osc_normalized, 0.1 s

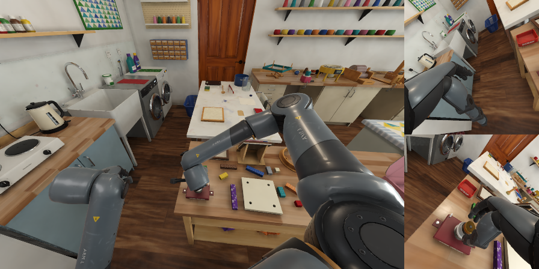R 476 -152 92, -1 1 -100, 86 -50 -1, 43, tips 17 17 123, 26 76 124, 6 76 124, -13 40 66. L 485 140 225, 0 0 -100, -100 0 0, 96, tips 17 13 122, 29 -106 123, 6 -107 125, -18 -107 121. Base. Camera 129 -32 690, 72 -30 -63, -38 -92 0

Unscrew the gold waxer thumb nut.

[0.001, -0.005, 0.001, 0.007, 0.010, -0.350, 0.10, 0.000, 0.000, 0.000, 0.000, 0.000, 0.000, 0.000, 0.000, 0.000, 0.000, 0.000, 0.000, 0.000, 0.000, 0.000, 0.000, 0.000, 0.000, -1.00, 0.000, 0.000, 0.000, 0.000, 0.000, 0.000, 0.000, 0.000, 0.000, 0.000, 0.000, 0.000, 0.000, 0.000, 0.000]
